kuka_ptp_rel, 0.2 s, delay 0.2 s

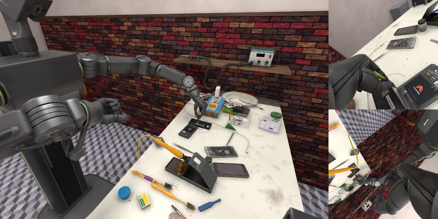R joints 81 49 -74 112 129 -42 -139, 484 -5 317, 60 76 -24, -79 54 -29, 16, tips 14 20 91, 14 59 92, 5 37 62, -8 34 56, -18 33 50. L joints 71 69 -87 65 118 -39 -28, 572 482 78, 1 -18 -98, -98 17 -4, 0, tips 17 -29 104, 14 -45 106, 5 -38 53, -8 -34 48, -17 -32 45. Torso joints 661. Camera 762 -318 558, -40 78 -48, 89 46 0

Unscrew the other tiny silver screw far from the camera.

R: GRIP(15.3)
L: PTP_REL {A1 -0.37, A2 -0.24, A3 0.63, A4 6.36, A5 -26.65, A6 -9.52, A7 38.63}
